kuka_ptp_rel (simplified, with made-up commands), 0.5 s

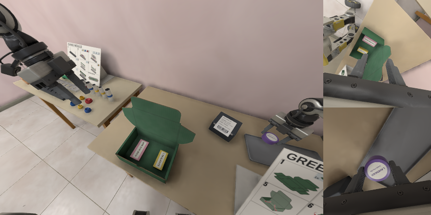R joints 79 75 -104 78 -87 65 -117, 407 -511 78, 1 0 -100, -87 -49 -1, 57. L joints 94 74 -77 110 -67 93 -51, 383 284 321, 0 -35 -94, 100 1 0, 44. Torso joints 473. Base. Head 3 46. Camera 120 4 548, 70 4 -72, 5 -100 0

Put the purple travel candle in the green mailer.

R: PTP_REL {A1 7.56, A2 2.29, A3 -0.56, A4 23.38, A5 -6.55, A6 7.31, A7 11.90}
R: GRIP(52.1)
L: PTP_REL {A1 0.34, A2 -0.14, A3 0.20, A4 -0.19, A5 0.24, A6 0.45, A7 0.16}
SET_torso({t1 -3.1})
